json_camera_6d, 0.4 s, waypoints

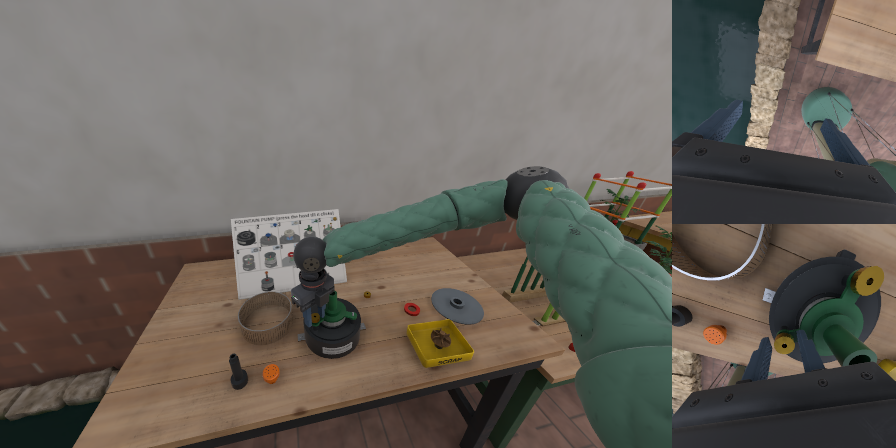R -60 261 665, 0 90 44, 72 -30 63, 36. L -632 221 226, -1 90 44, 98 -9 20, 110. Base. Camera 643, 0 -90 -44
{"right": {"position": [-0.060, 0.261, 0.665], "rotation": [-0.698, -0.315, 0.643, 0.716, -0.302, 0.629], "gripper": 0.036}, "left": {"position": [-0.632, 0.221, 0.226], "rotation": [-0.215, -0.429, 0.877, 0.977, -0.090, 0.195], "gripper": 0.110}, "base": [0.000, 0.000, 0.000]}

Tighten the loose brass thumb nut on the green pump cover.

{"right": {"position": [-0.059, 0.262, 0.665], "rotation": [-0.996, 0.034, -0.077, -0.084, -0.433, 0.898], "gripper": 0.036}, "left": {"position": [-0.632, 0.222, 0.226], "rotation": [-0.215, -0.430, 0.877, 0.977, -0.089, 0.196], "gripper": 0.110}, "base": [0.000, 0.000, 0.000]}
